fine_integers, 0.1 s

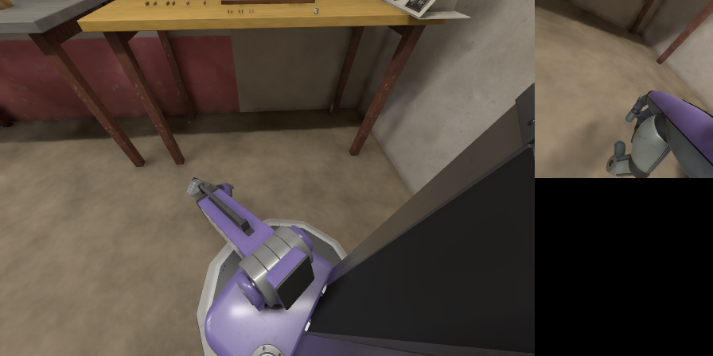R 511 -220 109, 7 -2 -100, -32 -95 0, 18, tips 17 22 104, 17 73 105, 6 36 86, -8 31 78, -18 32 70. Base. Head -55 52. Camera -2 109 989, 35 -50 -79, -82 -58 0
51086,-22002,10919,30878,-5107,1174,1756,1709,2225,10430,1736,7328,10487,618,3634,8634,-831,3140,7800,-1797,3219,6985,0,0,0,-9581,9085

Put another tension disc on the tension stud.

51082,-21999,10930,30879,-5110,1160,1763,1700,2196,10420,1734,7333,10481,613,3640,8640,-832,3194,7670,-1780,3240,7040,4412,-1916,-329,-9576,9085
